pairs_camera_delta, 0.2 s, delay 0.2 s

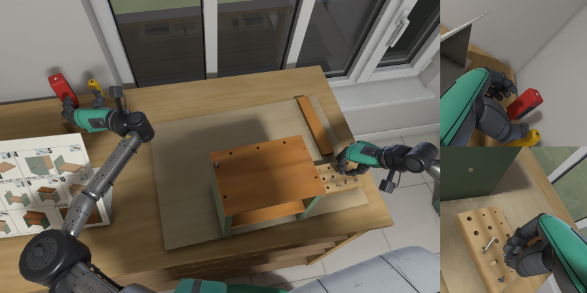R 373 72 892, -1 50 86, -74 -58 34, 1, tips 15 38 124, 24 53 125, 6 55 125, -10 40 65, -21 39 58. L -376 -135 822, -46 -62 64, 88 -40 24, 54, tips 15 -12 124, 21 -81 126, 4 -82 126, -13 -82 122, -28 -84 110. Base. Camera 880, 1 -50 -87

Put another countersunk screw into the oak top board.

R: position x=+0 y=-3 z=-5 rotation rx=-0.1 ry=+0.0 rz=+0.0 grip=-1 thumb thumb_x=+0 thumb_y=+1 thumb_z=+0 index index_x=+0 index_y=-1 index_z=+0 middle middle_x=+0 middle_y=+0 middle_z=+0 ring ring_x=+0 ring_y=+0 ring_z=+0 little little_x=+0 little_y=+0 little_z=+0 | L: position x=+0 y=+0 z=+0 grip=-1 thumb thumb_x=+0 thumb_y=+0 thumb_z=+0 index index_x=+0 index_y=+0 index_z=+0 middle middle_x=+0 middle_y=+0 middle_z=+0 ring ring_x=+0 ring_y=+0 ring_z=+0 | base forward=+0 left=+0 turn_left=+0.0
